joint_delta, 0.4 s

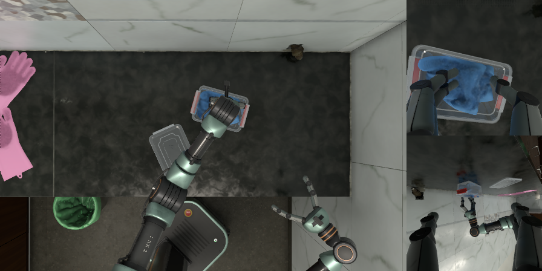R joints 36 -6 69 63 -91 -164, 607 32 173, 4 93 -36, -100 5 0, 126, tips 0 -76 146, 12 74 147, -12 73 147. L joints 49 18 56 11 -92 119, 684 415 104, 23 6 -97, 63 -77 10, 57, tips 0 38 146, 12 -36 147, -12 -36 147. Torso joints 759. Camera 524 397 1198, 1 -1 -100, 71 -71 1

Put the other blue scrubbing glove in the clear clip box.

Rt500500500i500500500m500500500 L494485600437411474495t500497500i500502500m500502500
